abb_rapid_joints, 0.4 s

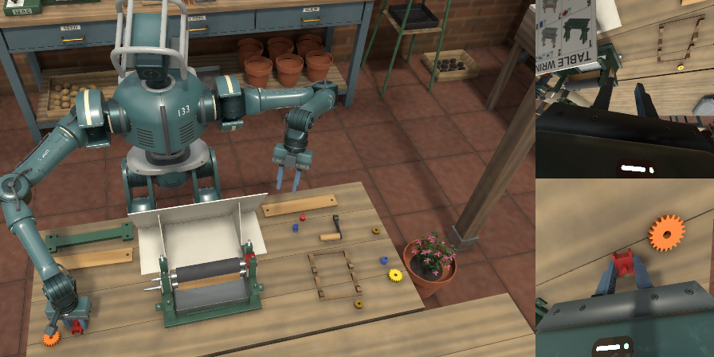R joints 82 45 -105 70 -88 68 36, 541 -336 23, 1 0 -100, -19 -98 0, 29. L joints 112 87 -87 124 -79 85 10, 386 326 312, 36 -21 -91, 50 87 -1, 37. Torso joints 407. Base. Camera 1301 -16 1372, -66 20 -73, 24 97 5
T_ROB_R: MoveAbsJ [81.5,45.1,-105.3,69.5,-88.3,67.6,36.1], vmax, fine, tool0;
T_ROB_R: g_MoveTo 29.2;
T_ROB_L: MoveAbsJ [111.9,86.9,-87.3,124.4,-78.5,84.9,9.9], vmax, fine, tool0;
T_ROB_L: g_MoveTo 37.2;
Set_torso [407.4];
Set_base [0.0,0.0,0.0];

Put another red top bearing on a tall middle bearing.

T_ROB_R: MoveAbsJ [86.0,46.4,-105.4,73.4,-87.5,71.4,37.7], vmax, fine, tool0;
T_ROB_R: g_MoveTo 0.0;
T_ROB_L: MoveAbsJ [111.6,87.1,-87.6,124.6,-78.8,84.5,9.7], vmax, fine, tool0;
Set_torso [410.1];
Set_base [0.0,-0.1,0.0];
